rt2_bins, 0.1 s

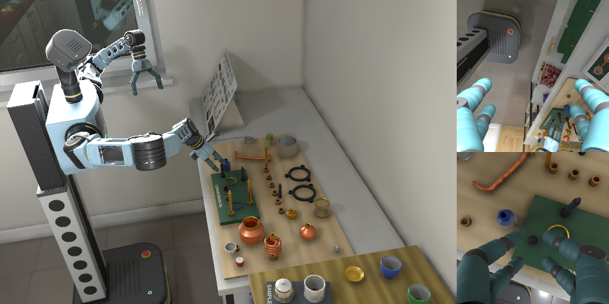R 518 -120 98, 48 12 -87, 27 -96 2, 23, tips 18 -20 131, 19 20 131, -19 19 131, -19 -19 131. L 307 300 258, 5 -34 -94, 99 16 0, 99, tips 19 58 131, 19 -57 131, -19 -57 131, -19 57 131. Base. Camera 329 -1493 1110, 14 81 -57, 97 -22 -8

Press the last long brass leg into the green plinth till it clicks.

0 139 128 135 128 128 128 202 128 128 128 128 128 128 128 128 128 128 128 128 128 128 128 128 128 128 28 128 128 128 128 128 128 128 128 128 128 128 128 128 128 128
